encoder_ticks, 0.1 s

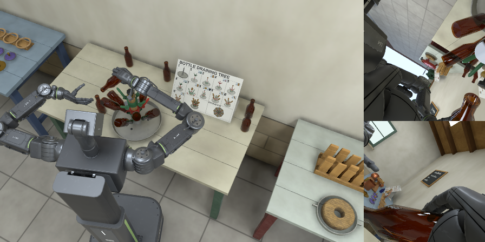R joints 79 43 -64 117 65 -35 15, 518 16 446, 45 50 -74, 28 71 65, 44, tips 14 15 104, 17 72 107, 3 71 105, -11 68 102, -23 72 93. L joints 45 80 -40 120 -24 52 -2, 432 167 410, 62 -78 7, 70 60 39, 80, tips 13 7 104, 18 -86 105, 3 -86 105, -10 -86 102, -23 -85 87. Torso joints 705. Base. Camera -518 -479 1727, 54 9 -84, 14 -99 -1
2951,2534,1322,3377,2786,1646,2218,44,14,15,104,17,72,107,3,71,105,-11,68,102,-23,72,93,2557,2958,1588,3418,1780,2636,2023,80,13,7,104,18,-86,105,3,-86,105,-10,-86,102,-23,-85,87,705,0,0,2048

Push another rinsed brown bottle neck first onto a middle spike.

3005,2605,1325,3333,2893,1559,2156,30,12,47,93,17,61,107,4,54,102,-10,66,102,-23,73,92,2558,2958,1588,3418,1779,2636,2024,80,13,7,104,18,-86,106,3,-86,105,-10,-87,102,-24,-85,88,705,0,0,2048
